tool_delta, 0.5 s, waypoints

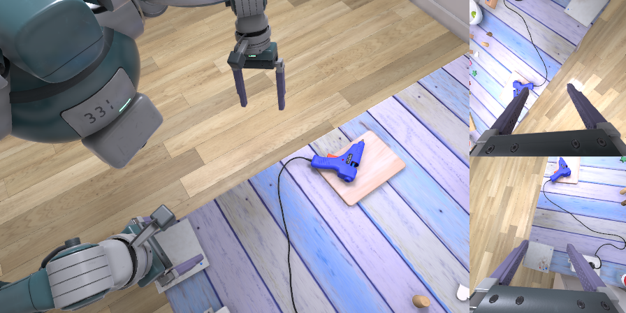R -113 554 107, 30 89 34, 61 10 -79, 80. L 47 564 418, 15 94 -30, -93 24 29, 80. Camera 865, -3 90 44, 100 3 0

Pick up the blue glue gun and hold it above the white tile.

R489488516501500493495 L494492515503501489482
